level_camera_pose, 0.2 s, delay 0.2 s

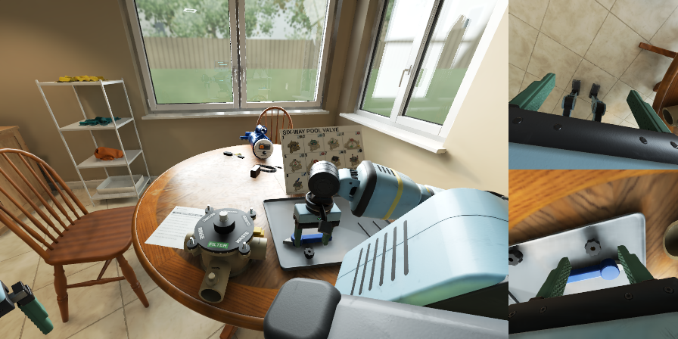R 165 442 412, -1 100 1, -99 -1 -11, 72. L -350 341 108, 0 100 0, 56 0 83, 110. Base. Head -56 27. Camera 1269, 0 45 89, 100 0 0
R541611353499600501401499489072 L412585277500600500556500583110 B500500500 E500500

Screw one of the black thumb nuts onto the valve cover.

R541614353500600500401500488046 E500499
